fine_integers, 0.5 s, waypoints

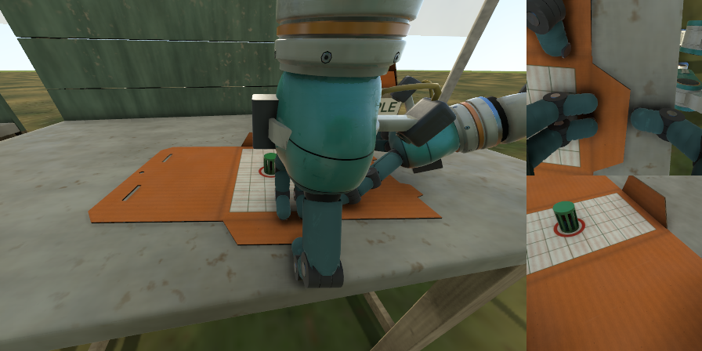R 456 -118 827, 37 77 -51, 91 -41 5, 126, tips 0 -102 125, 12 102 129, -12 102 129. L 313 -34 823, 10 1 -100, -100 -2 -10, 26, tips 0 22 129, 12 -21 131, -12 -21 131. Base. Head 0 32. Camera 189 0 969, 85 0 -52, 0 -100 0
45601,-11791,82694,-19691,-13144,-11525,12610,0,-10226,12526,1151,10189,12892,-1152,10222,12854,31307,-3403,82306,-21847,21496,-963,2609,0,2208,12947,1152,-2125,13050,-1151,-2095,13081,0,0,0,-7,5505

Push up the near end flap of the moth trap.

45699,-11901,81392,-19824,-13122,-11531,12610,0,-9634,12923,1152,10218,12867,-1152,10077,12977,32440,-3427,81451,-21858,21502,-950,2640,0,2245,12980,1151,-2098,13038,-1151,-2110,13091,-2,-12,1,-6,5500
